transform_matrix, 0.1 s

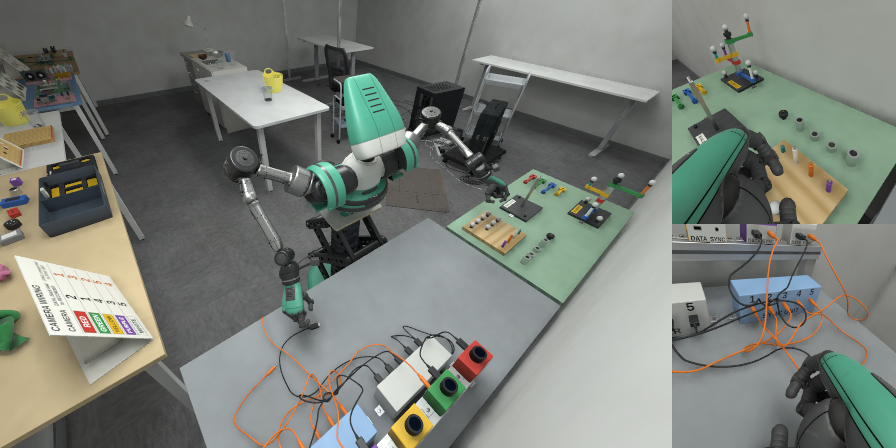R 355 -468 893, 28 33 -90, 70 -71 -4, 17, tips 17 25 106, 17 69 107, 7 44 74, -10 40 66, -21 39 60. L 440 470 990, 44 -20 -88, -42 -91 0, 14, tips 17 -27 107, 17 -68 108, 6 -43 74, -10 -40 66, -21 -39 59. Base. Camera 773 -707 1748, -58 46 -68, 61 79 2
right matrix: 0.651 0.705 0.281 0.355 0.626 -0.708 0.326 -0.468 0.429 -0.037 -0.903 0.893; gripper: 0.017; thumb: 0.017 0.025 0.106; index: 0.017 0.069 0.107; middle: 0.007 0.044 0.074; ring: -0.010 0.040 0.066; little: -0.021 0.039 0.060
left matrix: 0.793 -0.422 0.440 0.440 -0.371 -0.907 -0.201 0.470 0.484 -0.004 -0.875 0.990; gripper: 0.014; thumb: 0.017 -0.027 0.107; index: 0.017 -0.068 0.108; middle: 0.006 -0.043 0.074; ring: -0.010 -0.040 0.066; little: -0.021 -0.039 0.059
base: 0.000 0.000 0.000

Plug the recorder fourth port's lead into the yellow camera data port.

right matrix: 0.469 0.852 0.233 0.347 0.747 -0.523 0.410 -0.463 0.471 -0.019 -0.882 0.857; thumb: 0.016 0.025 0.106; little: -0.022 0.039 0.060
left matrix: 0.793 -0.421 0.440 0.440 -0.371 -0.907 -0.200 0.470 0.484 -0.005 -0.875 0.990; gripper: 0.013
